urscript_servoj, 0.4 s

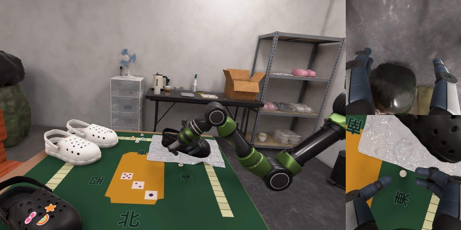R joints 3 35 102 -4 -92 145, 682 -316 811, 12 -43 -90, -94 -35 4, 43, tips 0 -30 130, 12 30 132, -12 29 131. L joints 0 26 45 0 -99 0, 564 221 372, 20 0 -98, -98 0 -20, 126, tips 0 75 145, 12 -74 147, -12 -74 147. Torso joints 336. Camera 777 384 1192, -6 -95 -29, -100 3 8
servoj([0.0475, 0.6079, 1.7822, -0.0710, -1.6141, 2.5316]) # right
rq_move(169) # right
set_thumb([0.000, -0.030, 0.130]) # right
set_index([0.012, 0.030, 0.132]) # right
set_middle([-0.012, 0.029, 0.131]) # right
servoj([0.0000, 0.4462, 0.7858, 0.0000, -1.7224, 0.0004]) # left
rq_move(0) # left
set_thumb([0.000, 0.075, 0.145]) # left
set_index([0.012, -0.074, 0.147]) # left
set_middle([-0.012, -0.074, 0.147]) # left
set_torso([0.336])

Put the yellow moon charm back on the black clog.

servoj([0.1210, 0.6582, 1.7138, 0.0548, -1.6547, 2.7587]) # right
rq_move(191) # right
set_thumb([0.000, -0.023, 0.128]) # right
set_index([0.012, 0.026, 0.130]) # right
set_middle([-0.012, 0.025, 0.130]) # right
